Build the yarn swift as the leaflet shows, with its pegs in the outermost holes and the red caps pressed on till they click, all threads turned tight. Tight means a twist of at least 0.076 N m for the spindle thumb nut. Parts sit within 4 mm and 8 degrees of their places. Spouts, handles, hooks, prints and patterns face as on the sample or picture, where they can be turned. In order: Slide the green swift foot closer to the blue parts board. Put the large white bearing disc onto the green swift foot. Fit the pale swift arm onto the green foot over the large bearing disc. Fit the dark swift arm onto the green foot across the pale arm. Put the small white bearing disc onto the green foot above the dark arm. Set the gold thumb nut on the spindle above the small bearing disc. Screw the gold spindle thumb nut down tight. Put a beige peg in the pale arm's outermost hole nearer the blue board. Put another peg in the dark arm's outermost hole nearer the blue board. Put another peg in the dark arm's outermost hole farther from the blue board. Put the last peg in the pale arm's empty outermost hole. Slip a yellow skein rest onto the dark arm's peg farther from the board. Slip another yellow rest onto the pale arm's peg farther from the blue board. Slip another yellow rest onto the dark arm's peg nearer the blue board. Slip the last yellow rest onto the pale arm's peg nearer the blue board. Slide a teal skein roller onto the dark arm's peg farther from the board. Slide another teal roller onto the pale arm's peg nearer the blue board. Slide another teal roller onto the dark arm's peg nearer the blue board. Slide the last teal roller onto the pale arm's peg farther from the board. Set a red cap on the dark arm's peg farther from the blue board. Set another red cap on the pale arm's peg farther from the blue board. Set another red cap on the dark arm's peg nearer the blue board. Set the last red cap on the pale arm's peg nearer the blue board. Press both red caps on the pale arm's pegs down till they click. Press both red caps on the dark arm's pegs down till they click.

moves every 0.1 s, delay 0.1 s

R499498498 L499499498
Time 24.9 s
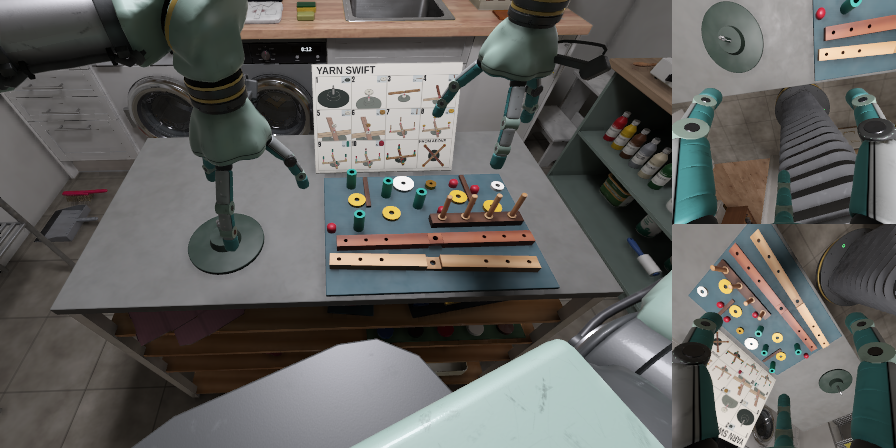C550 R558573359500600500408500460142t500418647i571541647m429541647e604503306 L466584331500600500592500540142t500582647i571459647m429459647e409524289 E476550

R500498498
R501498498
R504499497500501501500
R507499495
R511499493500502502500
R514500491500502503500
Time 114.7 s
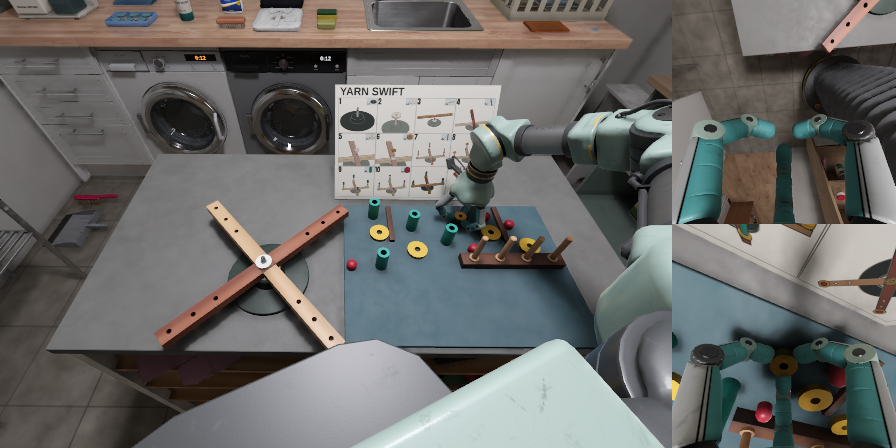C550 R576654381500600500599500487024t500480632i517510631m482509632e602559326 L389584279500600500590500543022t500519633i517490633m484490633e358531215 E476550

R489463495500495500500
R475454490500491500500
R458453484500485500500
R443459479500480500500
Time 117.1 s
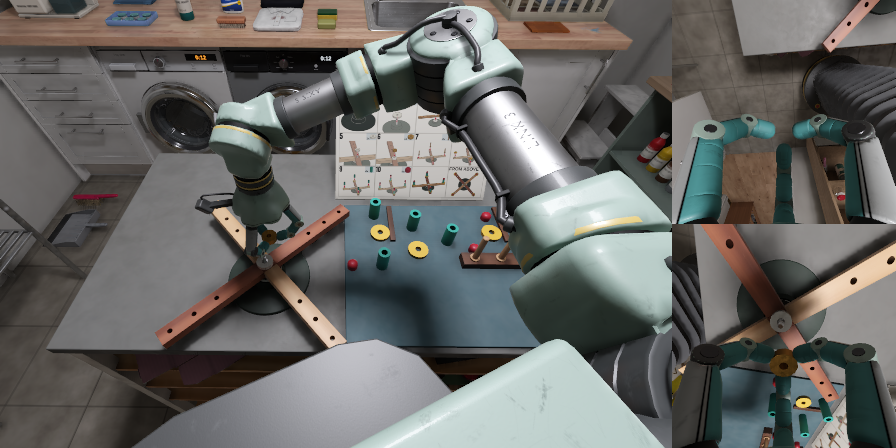C550 R465626342500600500529500596024t500480632i518509631m482509631e533542344 L390584278500600500590500543022t500519633i517490633m484490633e359531215 E476550

R492504496500464501500
R498502499500446501500
R500500499500433501500
R501499499500427501500
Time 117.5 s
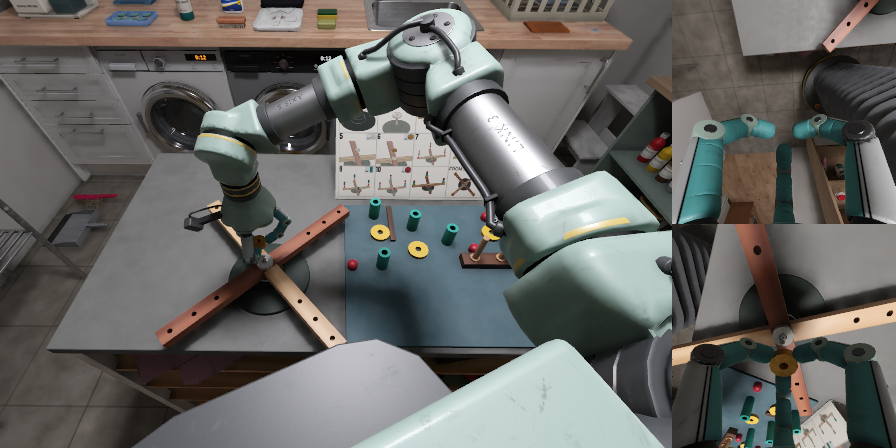C550 R461627341500600500485500599024t500480632i518509631m482509631e527542343 L390584278500600500591500543022t500519633i517490633m484490633e359531215 E476550

R501499499500425501500
R502498499500436500500
R502499499500457500500
hold
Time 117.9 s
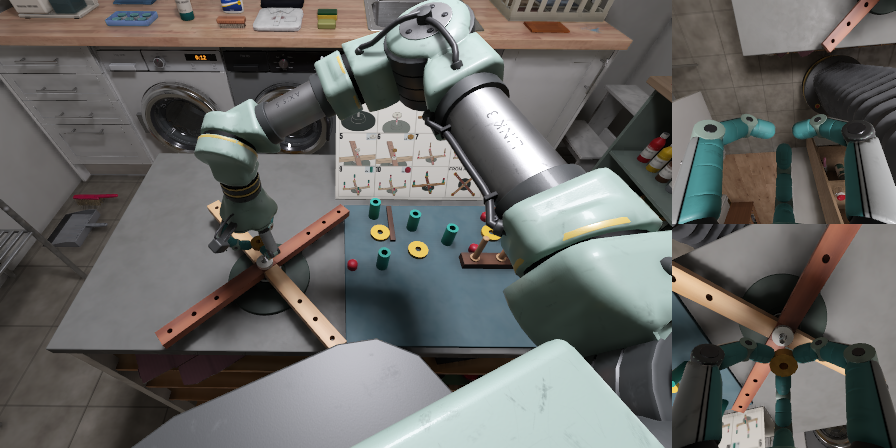C550 R461627341500600500425500566024t500480632i518509631m482509631e526539343 L390584278500600500590500543022t500519633i517490633m484490633e359531215 E476550

hold
hold
hold
hold
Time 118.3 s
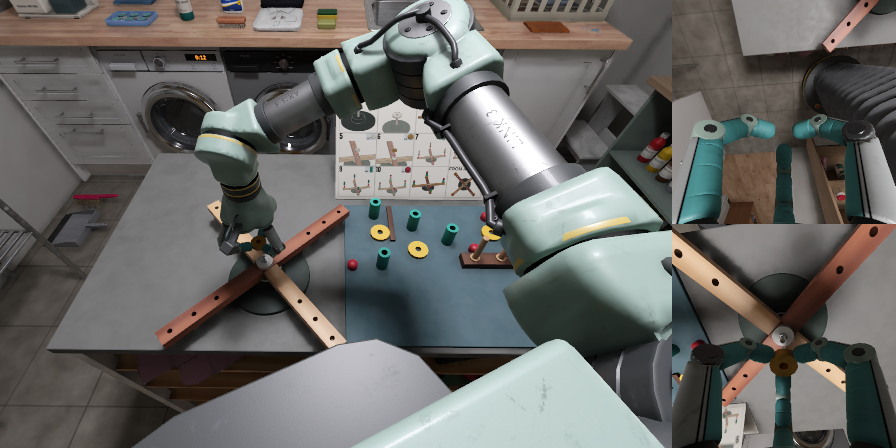C550 R461627341500600500421500561024t500480632i518509631m482509631e526539343 L390584278500600500590500543022t500519633i517490633m484490633e359531215 E476550

R502504499
R502511499
R502519499
R502523499t500506496m509495495
R502522499
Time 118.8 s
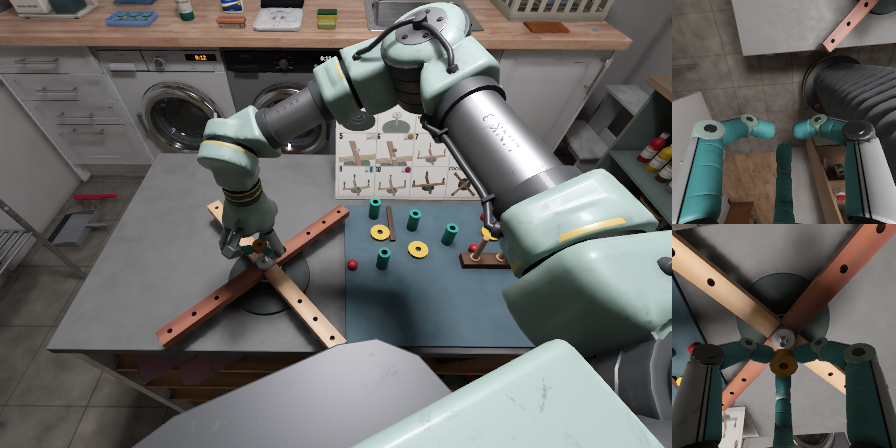C550 R461631341500600500421500561024t500480632i518509631m482509631e526541343 L390584278500600500590500543022t500519633i517490633m484490633e359531215 E476550

R502519499
R502515499
R502512499
hold
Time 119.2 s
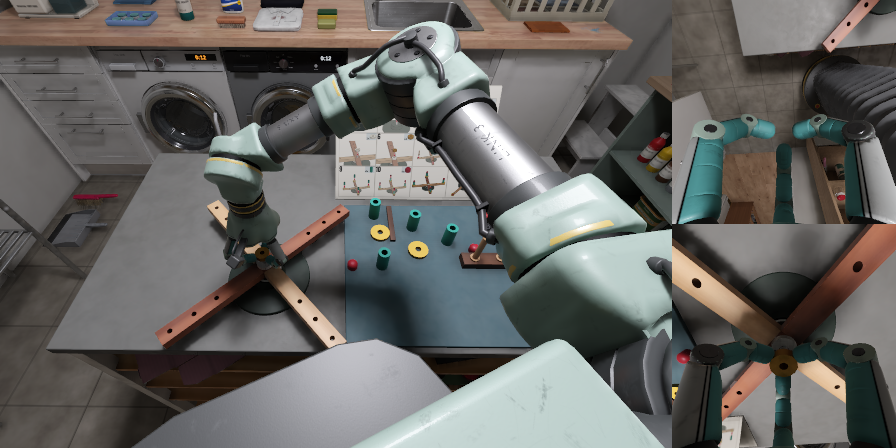C550 R462637341500600499421500561024t500480631i517509631m482509631e525545343 L390584278500600500590500543022t500519633i517490633m484490633e359531215 E476550

R501504499
hold
hold
R501499500
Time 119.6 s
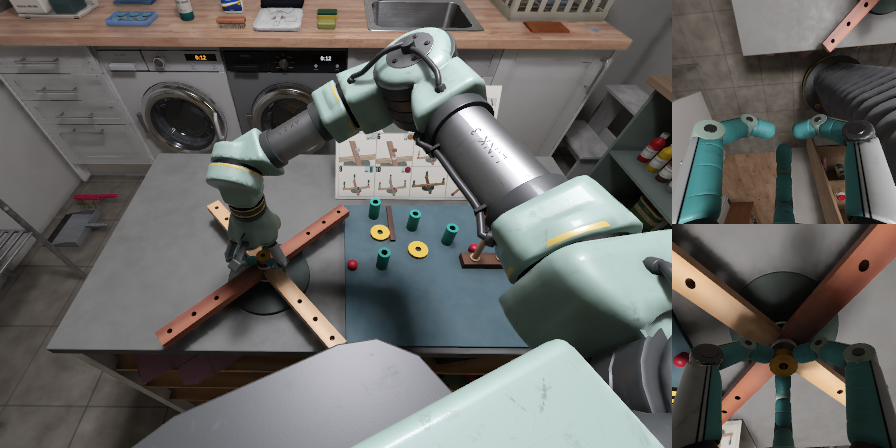C550 R461639341500600500421500561024t500479631i518509631m482509631e524547343 L390584278500600500590500543022t500519633i517490633m484490633e359531215 E476550

hold
R501499500500501500500
R501499499501507500500
R502500499501515500500
R501500499501526500500
R502500499500538500500
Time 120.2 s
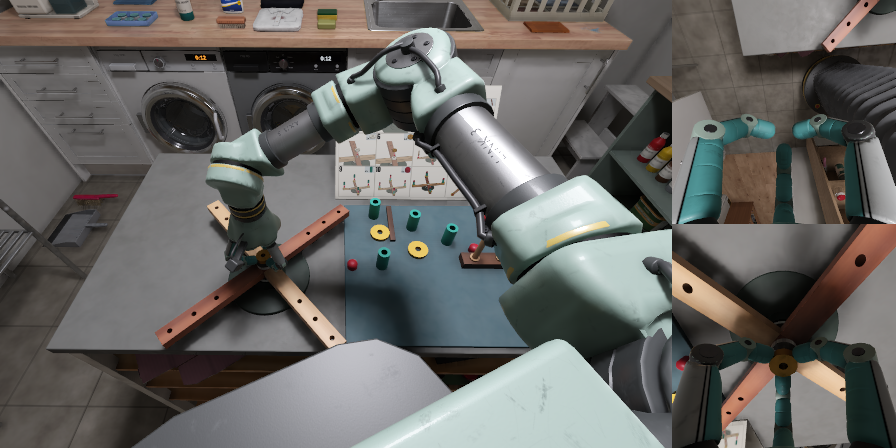C550 R461639341500600500426500567024t500479631i518509631m482509631e524547343 L390584279500600500590500543022t500519633i517490633m484490633e359531216 E476550

R501500499500552500500
R501500499500565500500
R501500499500574500500
R501500499500578501500
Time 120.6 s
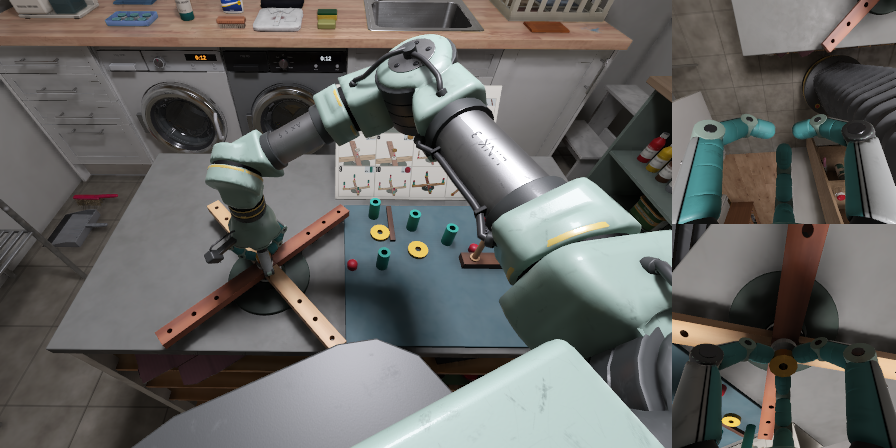C550 R462639341500600500479500598024t500480631i517509631m482509631e525550343 L390584279500600500590500543022t500519633i517490633m484490633e359531216 E476550

R501499499500580501500
R501499499500580501500
R501499499500580500500
R501499499500580500500
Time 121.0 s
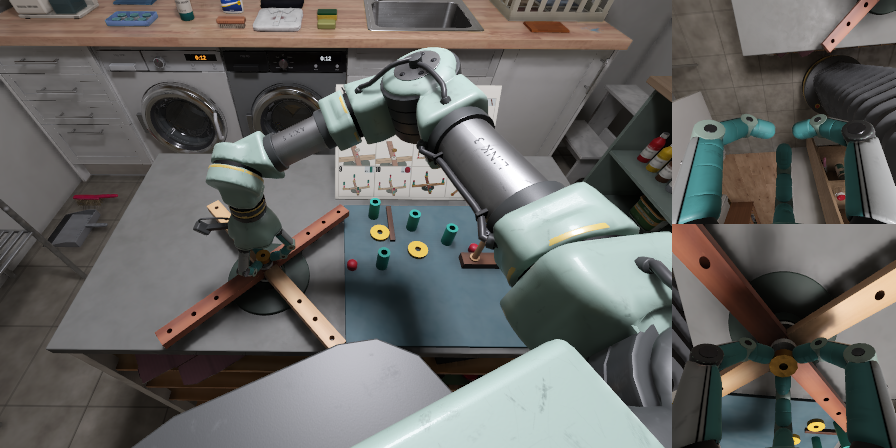C550 R462639341500600500548500588024t500480631i517509631m482509631e527552344 L390584279500600500590500543022t500519633i517490633m484490633e359531216 E476550

R501499499500580500500
R501499499500581500500
R501499499500581500500
R501499500500581500500
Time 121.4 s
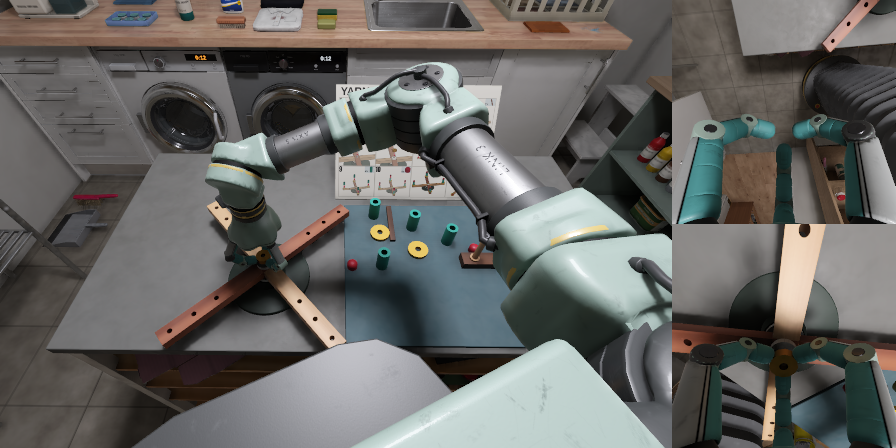C550 R462639341500600500599500513024t500480631i517509631m482509631e529558344 L390584278500600500590500543022t500519633i517490633m484490633e359531215 E476550

R501499500501580500500e504523498
R501499500501580500500
R501499500501580500500
R501499500500580501500
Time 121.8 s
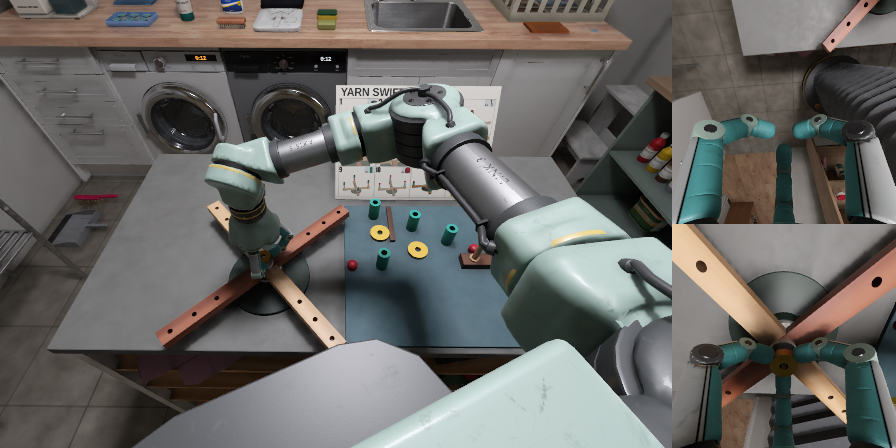C550 R462640341500600500583500444024t500480631i517509631m482509632e530563344 L390584279500600500590500543022t500519633i517490633m484490633e359531216 E476550

R501499500500580501500
R501499500500580501500t500506497m508494494
R501499500500580500500
R501499500500580500500
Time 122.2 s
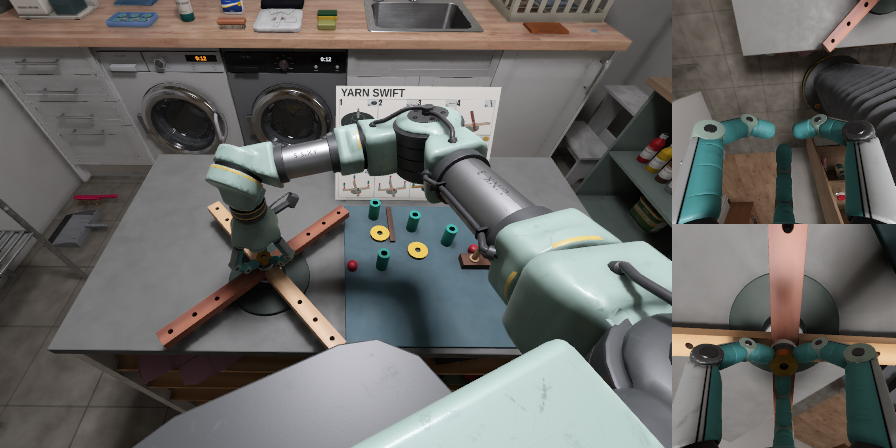C550 R462640341500600500505500400024t500480631i518509631m482509631e532571343 L390584279500600500590500543022t500519633i517490633m484490633e359531216 E476550

R501499500500581500500
R501499500500581500500
R501499500500581500500
R501499500500579500500e499519495
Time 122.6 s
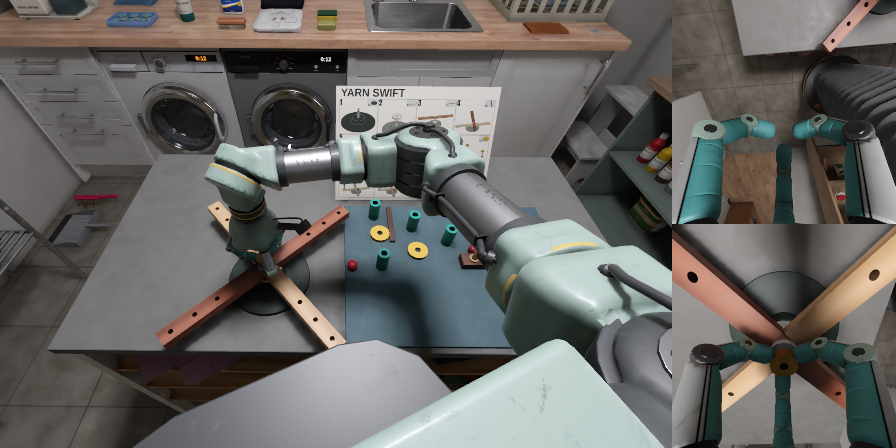C550 R462640341500600500429500429024t500480631i518509631m482509631e532578341 L390584279500600500590500543022t500519633i517490633m484490633e359531216 E476550

R501499500500571500500e498514496
R501499500500559500500
R501499499500540500500
hold
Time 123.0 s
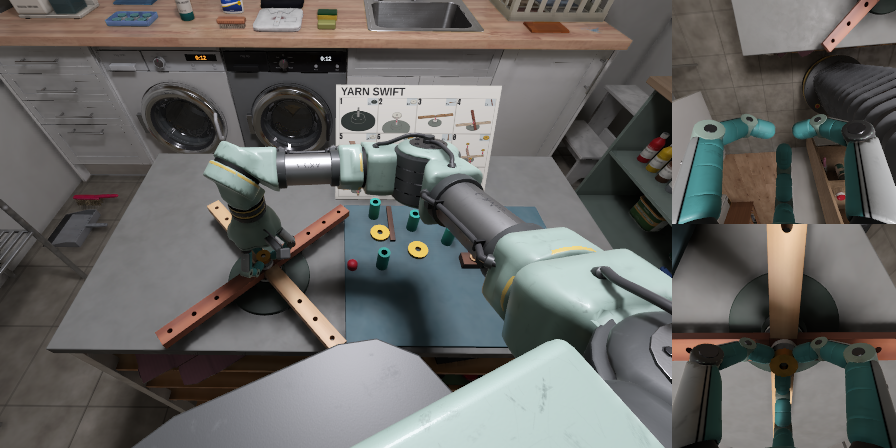C550 R462639341500600500401500483024t500480631i518509631m482508631e532580340 L390584279500600500590500543022t500519633i517490633m484490633e359531216 E476550

hold
hold
hold
hold
